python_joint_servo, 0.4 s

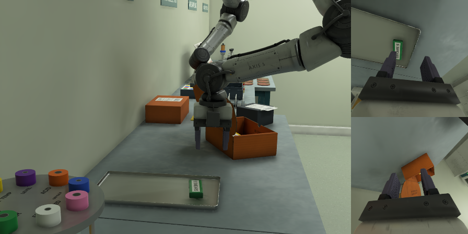R joints -57 42 -9 121 61 -48 -65, 33 -252 132, -4 59 -81, -92 28 25, 50. L joints -6 53 -40 114 35 -72 113, 270 318 120, 1 -1 -100, -93 36 -1, 58. Torso joints 599. Base. Camera 683 1263 432, -31 -92 -23, -95 32 0
right.servo_j([-0.997, 0.728, -0.153, 2.107, 1.061, -0.830, -1.141])
right.gripper.move(0.050)
left.servo_j([-0.096, 0.922, -0.695, 1.981, 0.612, -1.260, 1.980])
left.gripper.move(0.058)
torso.move(0.599)
base.move(0.000, 0.000, 0.000)

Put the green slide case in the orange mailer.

right.servo_j([-0.996, 0.729, -0.154, 2.105, 1.064, -0.829, -1.143])
left.servo_j([0.026, 0.848, -0.721, 1.859, 0.646, -1.303, 1.929])
